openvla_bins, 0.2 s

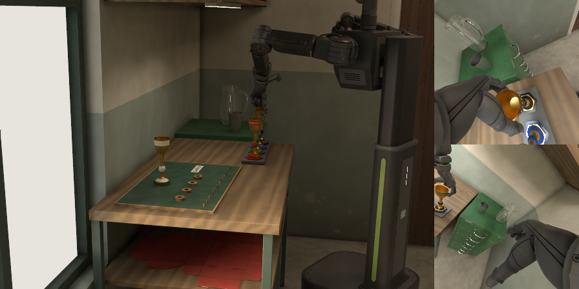R 545 -452 2833, -1 97 23, -90 -11 42, 81, tips 13 -10 103, 18 89 104, 3 90 105, -11 90 102, -24 88 86. L 212 -165 2654, 6 99 -12, 23 -13 -96, 65, tips 13 0 105, 20 -78 105, 5 -78 105, -8 -34 55, -18 -33 48. Base. Camera 1394, 1 -97 -23

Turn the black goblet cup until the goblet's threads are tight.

128 128 128 128 128 128 255 128 128 128 128 128 128 128 128 128 128 128 128 128 128 128 128 128 128 129 41 106 204 128 128 128 128 128 128 128 128 128 128 128 128 128 128 128 128 128 128
